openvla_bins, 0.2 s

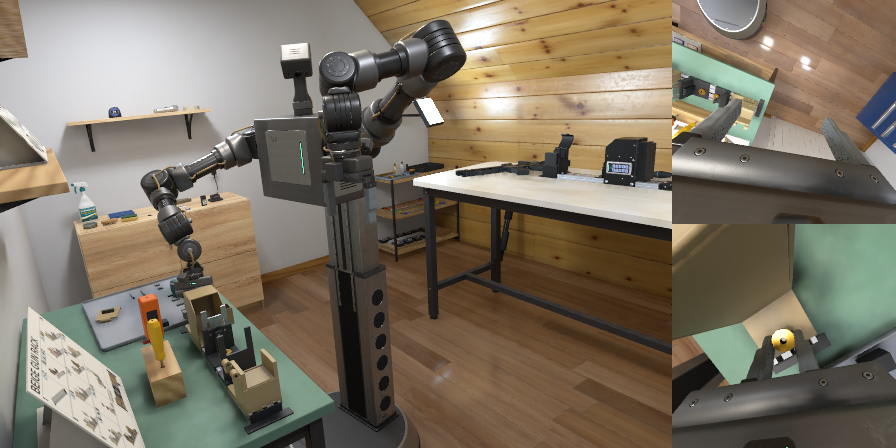R -425 287 1447, 15 99 1, -97 15 -19, 27. L 31 -22 984, 9 96 27, 67 14 -73, 110. Base. Camera 1527, -9 -96 -27

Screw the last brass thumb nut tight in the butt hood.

128 126 128 130 149 134 49 128 128 128 128 128 128 255 128 128 128
